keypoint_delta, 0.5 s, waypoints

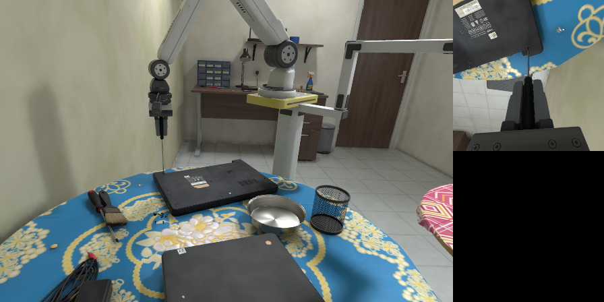R -196 230 782, 0 100 0, -96 0 -27, 11. Camera 401, 1 34 94, 100 -4 0

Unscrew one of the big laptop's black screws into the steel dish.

R499503500477500510525500489
